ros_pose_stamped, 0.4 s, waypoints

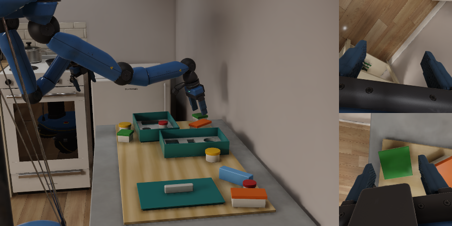R 760 -327 73, 29 -6 -96, -20 -98 0, 76. L 496 299 126, 35 7 -93, 93 4 36, 94. Base. Camera -540 -1752 627, 59 75 -28, 79 -62 -1
right_pose: {position: {x: 0.7601, y: -0.3269, z: 0.0732}, orientation: {x: 0.984, y: -0.097, z: 0.149, w: 0.015}}
right_gripper: {position: 0.0759}
left_pose: {position: {x: 0.4962, y: 0.2989, z: 0.1262}, orientation: {x: 0.677, y: 0.713, z: 0.150, w: 0.104}}
left_gripper: {position: 0.0940}
base: {forward: 0.0000, left: 0.0000, turn_left: 0.000}

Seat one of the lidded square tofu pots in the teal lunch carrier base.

right_pose: {position: {x: 0.7603, y: -0.3268, z: 0.0540}, orientation: {x: 0.984, y: -0.097, z: 0.149, w: 0.015}}
right_gripper: {position: 0.0359}
left_pose: {position: {x: 0.4963, y: 0.2989, z: 0.1261}, orientation: {x: 0.677, y: 0.713, z: 0.150, w: 0.104}}
base: {forward: 0.0001, left: 0.0001, turn_left: 0.000}
